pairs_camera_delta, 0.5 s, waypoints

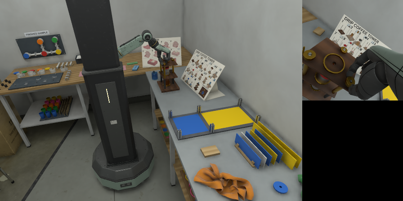R 103 -303 1603, 7 83 55, 98 -16 12, 6, tips 8 38 148, 30 72 150, 9 54 84, -13 50 74. Base. Camera 885, -7 -84 -54

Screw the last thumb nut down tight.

position x=+0 y=+0 z=+0 rotation rx=+0.0 ry=+0.0 rz=+0.0 grip=+3 thumb thumb_x=+13 thumb_y=-4 thumb_z=+0 index index_x=-10 index_y=+4 index_z=+0 middle middle_x=+0 middle_y=+0 middle_z=+0 ring ring_x=+0 ring_y=+0 ring_z=+0 | base forward=+0 left=+0 turn_left=+0.0
